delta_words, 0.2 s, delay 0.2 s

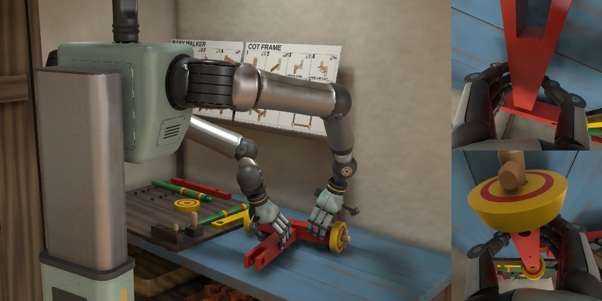R 305 669 1732, -26 95 17, -54 0 -84, 39, tips 0 -31 144, 23 25 146, 0 26 146, -23 27 146. L 150 672 1647, 34 92 17, -84 22 49, 43, tips 0 31 144, 23 -28 146, 0 -30 146, -23 -31 146. Base. Camera 731, 0 23 97, 100 0 0

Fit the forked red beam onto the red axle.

R right 0 tipaway 0 close 15t500524492i500486496m500486496r500485496 L right 6 up 1 away 9 tipaway 0 close 15t500475492i500513496m500514496r500513497 B500500500
